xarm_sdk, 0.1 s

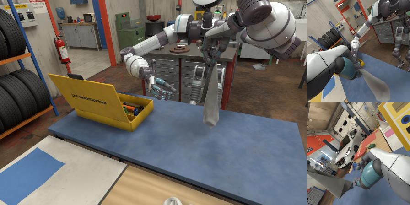R 769 -32 218, 6 97 -23, 100 -7 -2, 31, tips 22 33 153, 30 84 154, 6 84 154. L 769 167 412, -6 -13 -99, 44 89 -14, 0, tips 18 -50 154, 31 -62 155, 6 -64 154. Base. Camera 1564 294 668, -76 -41 -51, -44 89 -7
right.set_servo_cartesian([768.9, -32.4, 218.2, -175.6, -76.7, 81.9])
right.set_gripper_position(219)
right.move_thumb(21.8, 32.9, 152.9)
right.move_index(29.9, 84.2, 154.2)
right.move_middle(5.8, 83.8, 154.3)
left.set_servo_cartesian([769.0, 166.6, 412.2, -171.9, 0.4, 154.0])
left.set_gripper_position(0)
left.move_thumb(17.6, -50.3, 153.7)
left.move_index(31.4, -61.7, 154.7)
left.move_middle(6.1, -63.5, 154.2)
base.move(0.0, 0.0, 0.0)

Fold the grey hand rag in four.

right.set_servo_cartesian([767.2, -19.1, 218.5, -175.9, -77.6, 86.3])
right.set_gripper_position(165)
right.move_thumb(21.8, 36.8, 152.4)
right.move_index(29.9, 82.0, 154.2)
right.move_middle(5.8, 82.4, 154.2)
left.set_servo_cartesian([765.5, 165.8, 414.1, -171.8, 0.4, 148.4])
left.move_thumb(23.0, -70.4, 146.8)
left.move_index(29.2, -48.7, 149.3)
left.move_middle(6.7, -57.9, 151.6)
